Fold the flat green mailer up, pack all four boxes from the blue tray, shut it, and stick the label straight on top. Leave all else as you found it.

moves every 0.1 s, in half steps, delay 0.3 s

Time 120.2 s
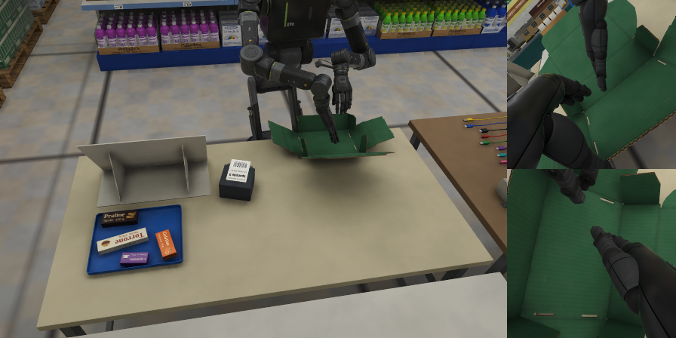C545 R567747556459590512587543475029t555604574i527642599m504654601r483643600l460622586e497685588 L597738586500596471500529596096t515513623i521395624m504394626r488393622l472396602e645729679

Rr499503497 L501498502
hold
R499522511500506500500r499503497
R502554524500516500500r500502498
R502562524500516500500r500501498 L505514496507506499500
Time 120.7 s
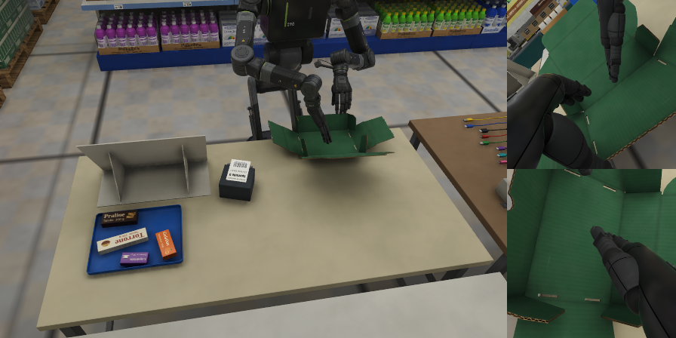C545 R564747556459591512587542475029t555604574i527642599m504654601r482645598l460622586e493686589 L597738586500596471500529596096t515513623i521395624m504394626r488393622l472396602e645729679

R500542513e501516507 L511538488517516499500
R498530504r500499501e500508503 L512564487516516500500
R497526503 L508582494508508501500
R495520504m500499501 L502592496
Rm500499501 L501590489e487510519
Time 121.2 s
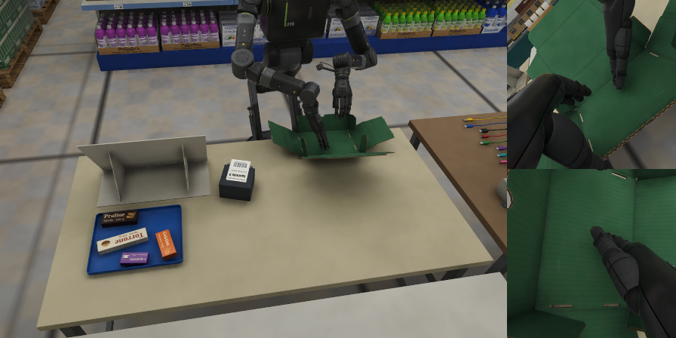C545 R564759559461591515585542468029t555604574i527642599m505654601r482646596l460622586e493691591 L599746584499598479507521597096t515513623i521395624m504394625r488393622l472396602e648727677

Rm500497503 L503562479504500499500e489504493
Rm500498502 L507526471510500499500e494496468
Rm500497502 L505500469514500498500e496490456
Rm500497502 L503494476516500497500
Rm500498501 L500502487519500497500
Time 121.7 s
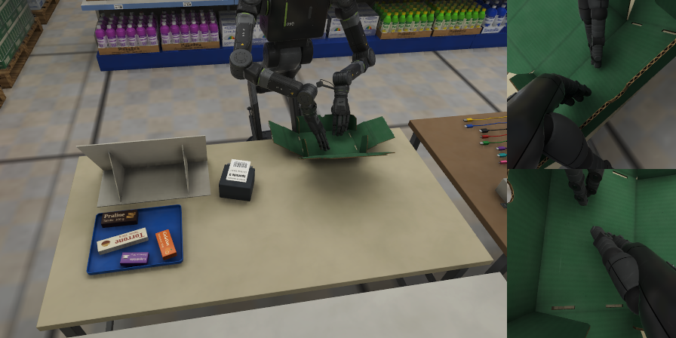C545 R564760559464592513586539467029t555604574i527642599m504655600r482645598l460622586e491692591 L600764580498599484509516598096t515513623i521395624m504394626r488393622l472396602e646728678

Rm500497502 L497512497521500497500t500499501
Rm500498500 L496516501517500499500
Rm500498501 L497518503t501497501
R498494501m500499498 L498520504
R503468497 L498520504
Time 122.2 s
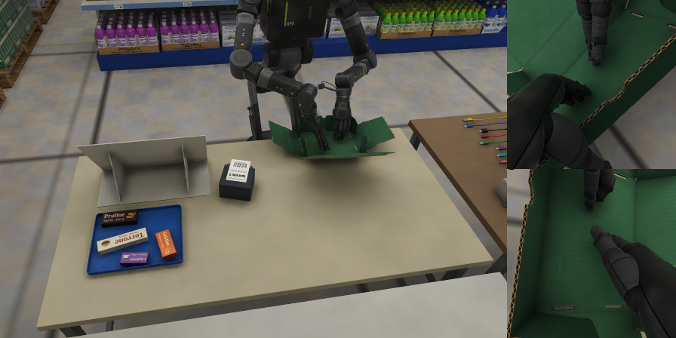C545 R564760560464592513586539467029t555604574i527642599m504655600r482645598l460622586e491692591 L600764578500600498509502600096t514514622i521395624m503394625r488393622l472396602e644726668

R498434494m501498501 Lm501499501
R488408495m501498503
R484426500503502492500m500498504 Lm502499501
R492464506505506478500m500499503 Lm502498501
R499494508507510468500m500499503
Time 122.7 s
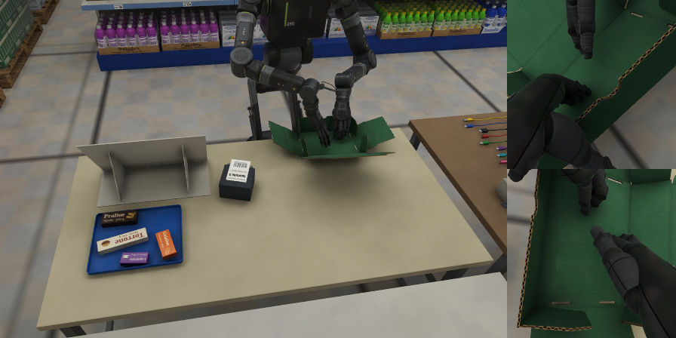C545 R563748559461591514585542468028t555604574i527642599m504653599r482645598l460622586e490687589 L599764578500600497508503600096t516511623i521395624m503394625r488393622l472396602e644727669

R502500509506510464500m500501500 Lt500501500
R502498509504510465500 Lt499501500
R502496509504510465500 Lm503498502
R504496507504510465500e455520525
R504496507504508465500
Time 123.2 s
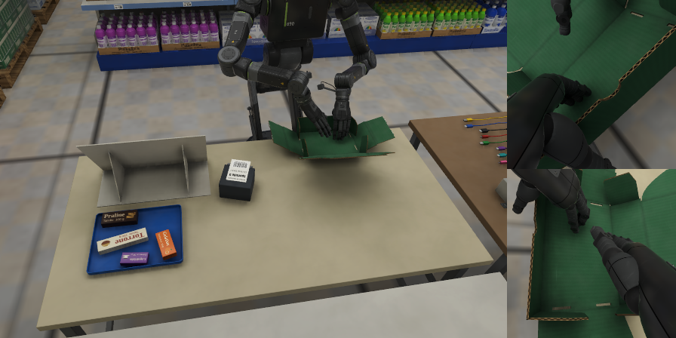C545 R564744562487597520591520463028t555604574i527642599m504653602r482645598l460622586e477691593 L599764578500600497508503600096t515512623i521395624m503394625r488393622l472396602e644727669

R504496505506508464500
R505496503506510464500 Lt500501500m501503502
R504494499504510465500 Lm501504502
R503494497504508465500 Lm501505502
R495504470503504466500
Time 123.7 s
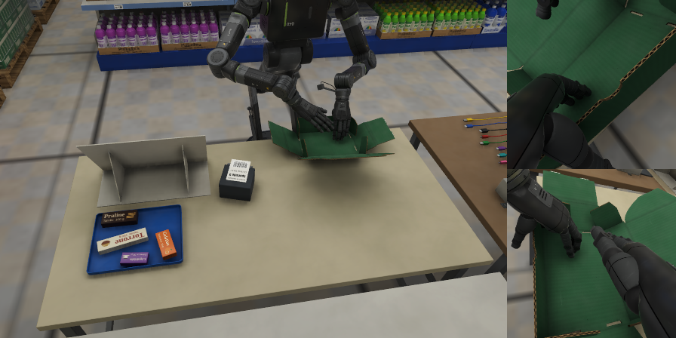C545 R566743564521595524589492455028t555604574i527642599m504653602r482645598l460622586e467697600 L599764578500600496508504600096t515512623i521395624m505390625r488393622l472396602e644727669

R487518432501498467500 Lm501506502
R485526408498492467500 Lt500499500m501507502
R485526405497492469500
R491520431496494477500 Lm500508501
R495510467 Lm500508501
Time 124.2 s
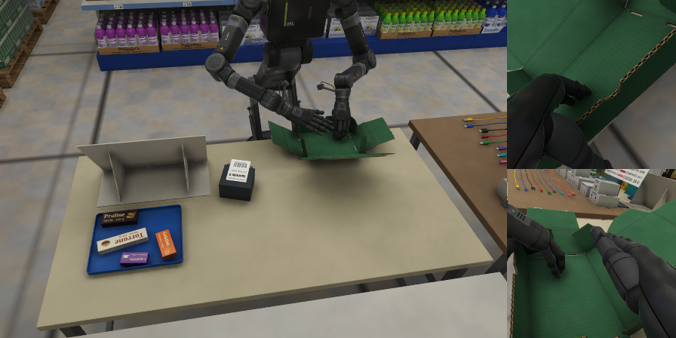C545 R565744552548583526582467454028t555604574i527642599m504653602r482645598l460622586e470706605 L599764578500600496508504600096t515513623i521395624m504390625r488393622l472396602e644727669

Lm500508502
Lm500509502
hold
Lt500499500
R502500499 Lm501510503
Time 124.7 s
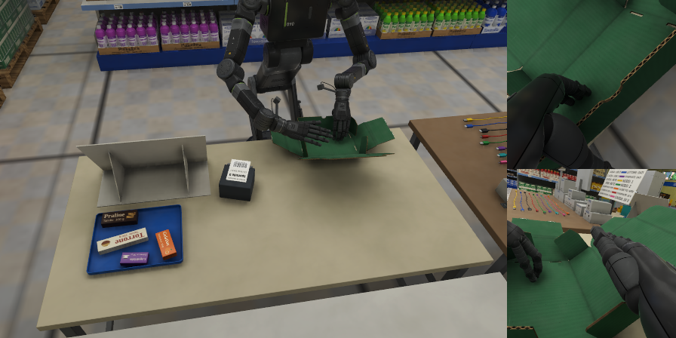C545 R564747543556578527580458457028t555604574i527642599m504653602r482645598l460622586e479709604 L599764577500600496509504600096t515512623i521395624m504391624r488393622l472396602e644727669

Lt501498501m501511503
hold
Lt501498501
Lt500498500m501512503
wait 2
Lm500512502
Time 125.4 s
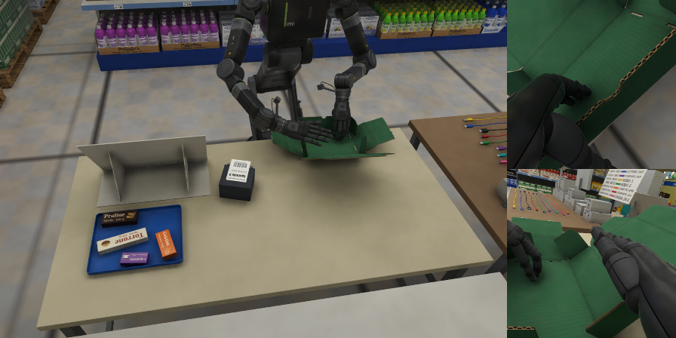C545 R564747543556579527580458457028t555604574i527642599m504653602r482645598l460622586e479709604 L599764577500600496509504600096t516510624i521395624m504392625r488393622l472396602e644727669

Lt500499500m500513502
hold
hold
hold
Lm501513502
Lt499500500
Lm501514502
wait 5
Lm500515502
hold
hold
Lt501500500
hold
Lm501515502
hold
hold
hold
Lm501516502
hold
Lt499500500
L502518512
hold
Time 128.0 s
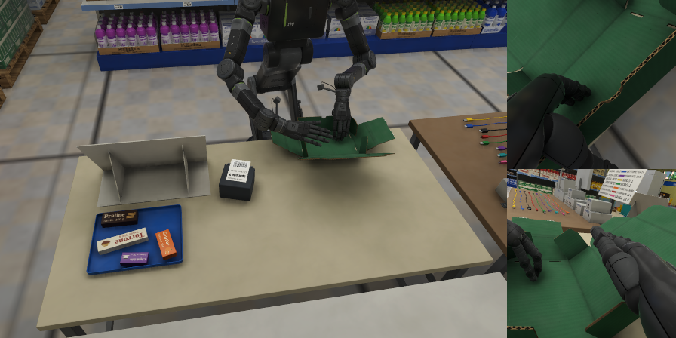C545 R564747543556579527580458457028t555604574i527642599m504653602r482645598l460622586e479709604 L599764577500600496509504600096t515508623i521395624m504393625r488393622l472396602e644727669

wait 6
Lm500517503
hold
hold
Lm501517502
hold
hold
R498530488495496494500
R497562479491492489500 Lt501500500
R501566486492494491500
R502544499
R496522517499494498500
R492504533499488498500
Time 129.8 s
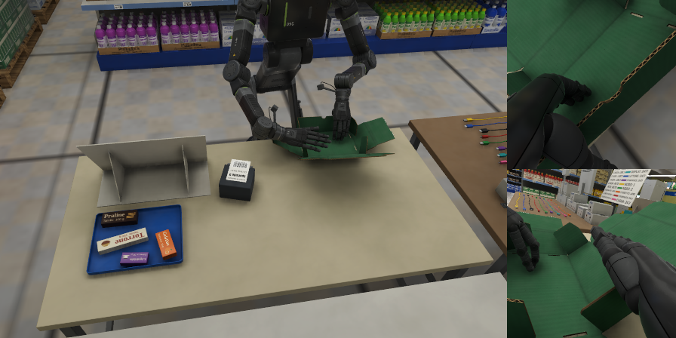C545 R564756540559576525579452462028t555604574i527642599m504653602r482645598l460622586e490710602 L599764577500600496509504600096t516508623i521395624m504394625r488393622l472396602e644727669

R491496542500484500500 Lt499500500
R494498545501486504500
R496502545501486507500r500500499e467506510 Lm500515502
R496506545501486507500e471504509
R497512542502486506500e482504507
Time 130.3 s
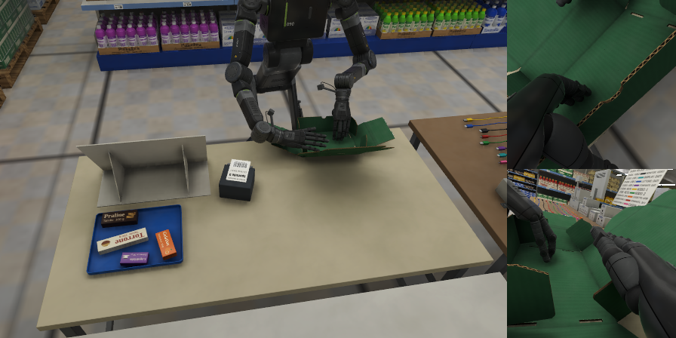C545 R562759548557577530582451470028t555604574i527642599m504653602r482645598l460622585e487712605 L599764577500600496509504600096t516508623i521395624m504394625r488393622l472396602e644727669

R499518543502488506500r500501500
R505520533504490505500r500500501
R508520522507494505500 L502518509
R506516510 L504518499
R502514506507498502500 L504518489
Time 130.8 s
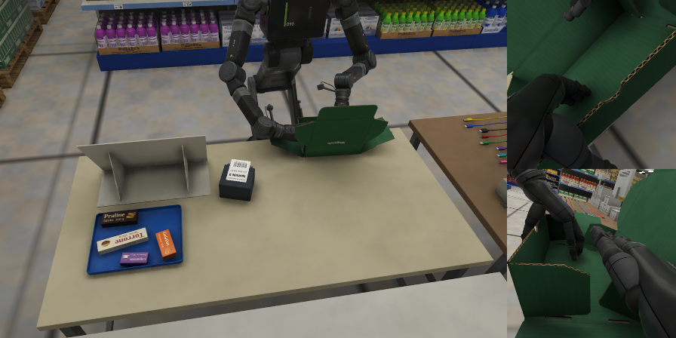C545 R562760558550580534587455480028t555604574i527642599m504653602r482646597l461624584e481713607 L599764577500600496509504600096t516508623i521395624m504394625r488393622l472396602e644727669

Rl498498503 L504518483m500513502
R502512499504500502500 L506520482m500508502
R507518496494500502500 L505520488m499503501
R513528497481498503500l498498502 Lm499497501
R517532496473496502500 Lm499492501
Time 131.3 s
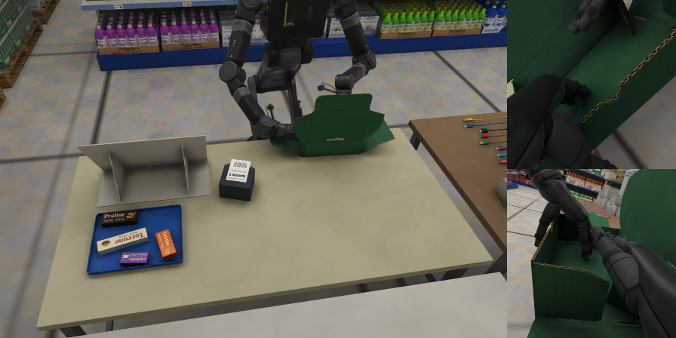C545 R562761559548581534587455482028t555604574i527642599m504653602r482645598l461624584e481714607 L599764574500600496509504600093t515508623i521395624m505407626r488393622l472396602e643726666

R517530496473496502500l499498502 Lm498490501
R513524497484498503500l500498502 Lm498487501
Rl500499500 Lm498484501
Lt501500500m498481500
R501512502503500500500t501500500l500502497 Lm498478499
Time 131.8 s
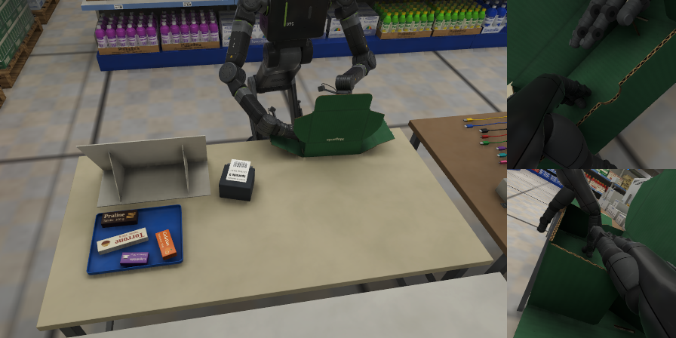C545 R565765558547587516588453495028t555604574i527642599m504653602r482645598l459620589e481716609 L599764573499600497509503600092t515508623i521395624m505408625r488393622l472396602e643726665

Rl500502496 Lt500502500m498477498
Rl500503496 Lt499503500m498481498
Rt502499500l500503495 L504518502t499503500m498488499
Rt502499500l500503495 Lt499502499m499495499
Rt501499500l500504494 Lm500501500
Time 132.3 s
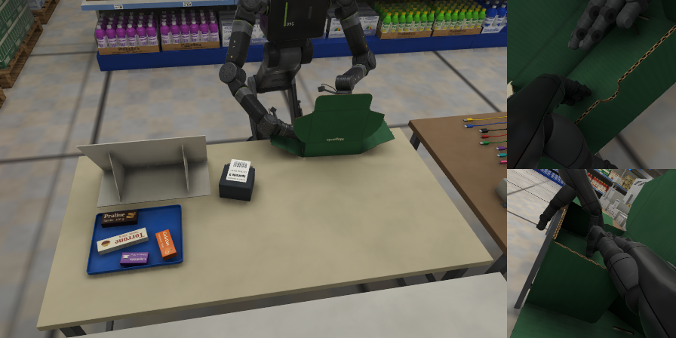C545 R566765557547587515588453495028t555604574i527642599m504653602r482645598l460620589e481716609 L599764573500600497509503600096t516511623i521395624m503386624r488393622l472396602e643726665

Rl499504493 Lm500503501
Rl499504492 Lm500507502
Rt500500501l499504492 Lt500499500m501509502
Rt501500500l499503492 Lt499499500m501511502
Rl499502495 Lt500498501m501512503
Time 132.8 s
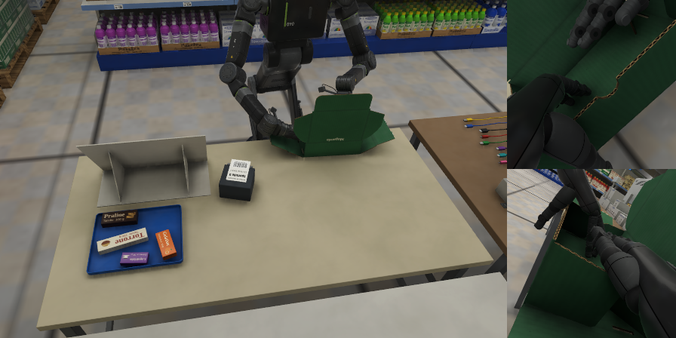C545 R566765557547587516588453495029t555604574i527642599m504653602r482645598l460625583e481716609 L599765573499600497509503600096t515513622i521394624m503382623r488393622l472396602e643726665

Rl500501498 Lt500497501m501513503
Rl500499501 Lt501497501m501515503
Rl500499502 Lt501496501m501516503
Rl500499503 Li500498499m501517503
Rt502499500l500499504 Lt500497500m501517503
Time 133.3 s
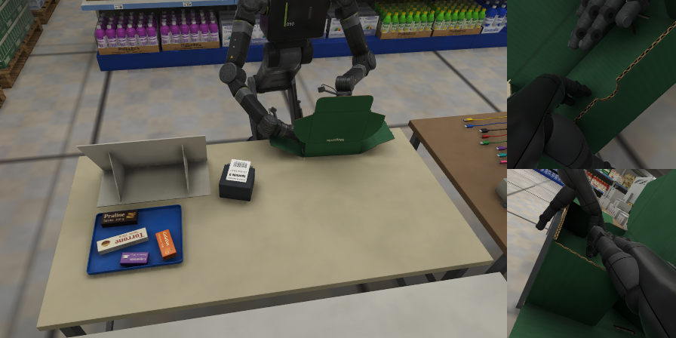C545 R566765557547587517588454494028t555604574i527642599m504653602r482645598l459627577e481716609 L599765573500600497509503600096t515510623i521395625m503387623r488393622l472396602e643726665

Rl500498504 Lt500499500m501517503
Li501497499m501517503
Rt501500500l500498502 Lt499500500i501496499m501517503
Rl501499502 Li501496498m501517503
Rl501499503 Li500499499m501517503
Rl501498503 Li499500500m501517503
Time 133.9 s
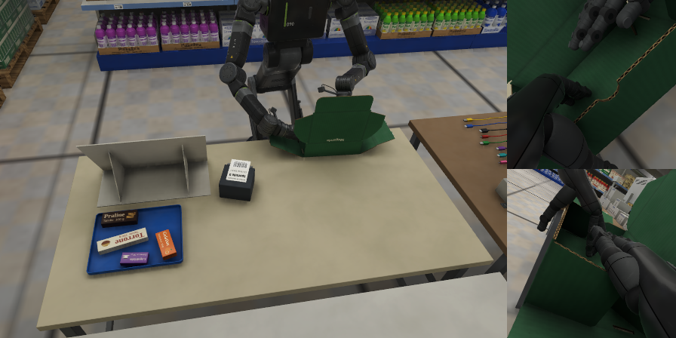C545 R566765557547587516588454495029t556604574i527642599m504653602r482645598l459625581e481716609 L599764572500600496509504600096t516509623i521396625m504391624r488393622l472396602e643726665

Rt501499500l500498502 Li499501501
Rl500498503
Rt500500501 Lm500517502
hold
Rl500497503
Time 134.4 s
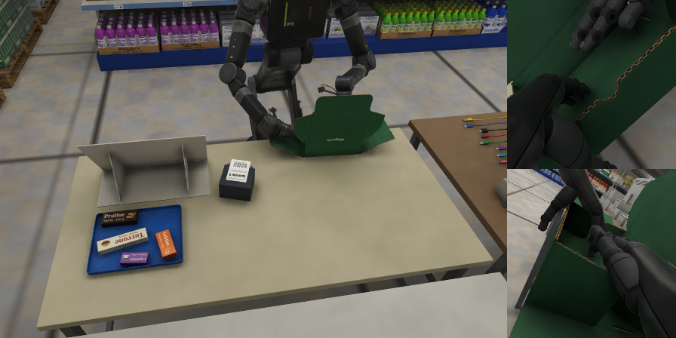C545 R566765557547587516588453495029t556604574i527642599m504653602r482645598l460623584e481716609 L599764572500600496509504600096t515509623i521394624m504393625r488393622l472396602e643726665

Rl500496504
hold
Rl499500500
Rl500501499 Lt500499500
Lm501516503
Rl500501499
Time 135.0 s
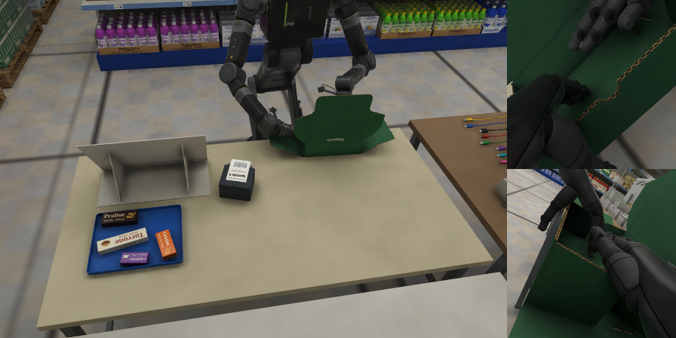C545 R566765557547587516588453495029t555604575i527642599m504653602r482645598l461621588e481716609 L599764572500600496509504600096t515508623i521395624m504394625r488393622l472396602e643726665

Rt501500499l500501498 Lm500515503
Lt500499501
Rl499502497
Rl499501499
Lt500499500
Rl499500500 Lm500514502
Rl500500499
Rl500501500
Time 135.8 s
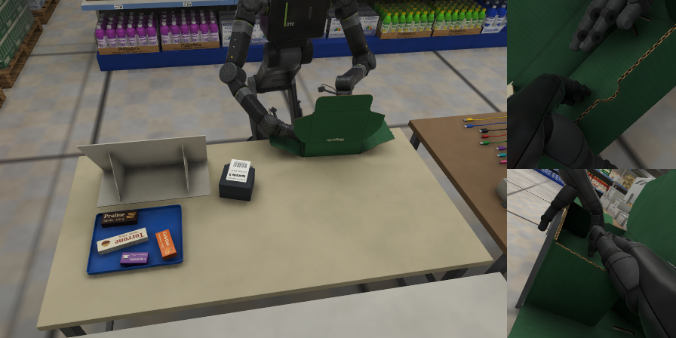C545 R566765557547587516588453495028t555604574i527642599m504653602r482645598l459623584e481716609 L599764572500600496509504599096t516508623i521395624m504394626r488393622l472396602e643726665

Rt501500501l500500501 Lm500514501
Ri500501498l500500501 Lm500513501
Rl501500500
Rt501499500i500503497l500499501
Rt501499500i500503496l500499501
Rt501500500 Lm500513502
Rt502500500
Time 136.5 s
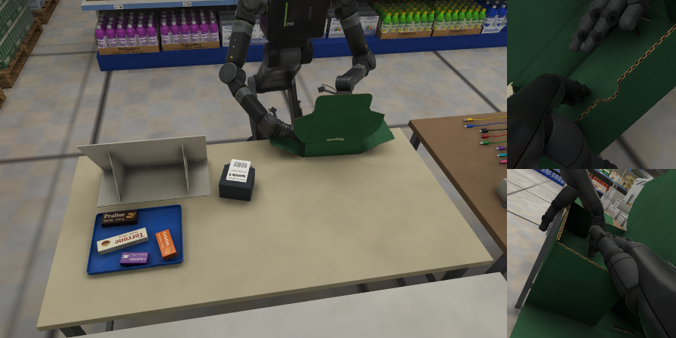C545 R566765557547587516588453495028t555604574i526641600m504653602r482645598l460624584e481716609 L599764572500600496509504600096t516508623i521395624m504394625r488393622l472396602e643726665

R503510503500500500500t500500501l499501498
R507510499497502500500
R513510497494502500500t501499500l499501497 Lm500512502
R517512496492500499500t501500500 Lm500512502
R514512498t501500499l500502496 Lt500502500
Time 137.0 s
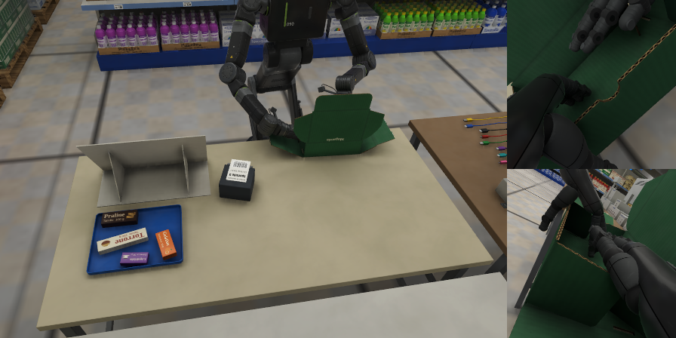C545 R566765557547587515588453496029t557603575i526641600m504653602r482645598l460621587e481716609 L599764572500600496509504600096t516508623i521395624m504394625r488393622l472396602e643726665

Rl500503495 Lt500504500
Rt499500500l499503494
Rl499504493 Lt500502500m500511503
Rl499504492
Rt499500500l499504492
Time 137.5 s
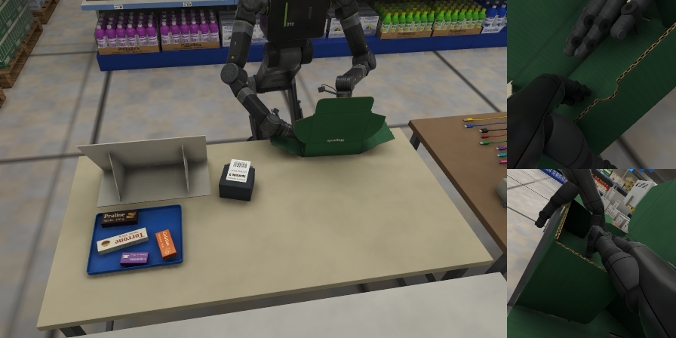C545 R568766556547588511588453498028t556604574i526641600m504653602r482645598l460622587e483716609 L599764572500600496509504600096t515511623i521395624m504395625r488393622l472396602e643726665

Rt499501500l499503493 Lm500511502
Rl499503493 L504516507i500502501m500509501r500502500l500501501
Rt501500500l499503493 L503488513i500507501m500509500r500507500l500505503
Rt502499500l499503493 L501448517i500511501m500512500r500511500l501509505
Rl500503492 L503408513i500513500m500510499r500511500l501509504
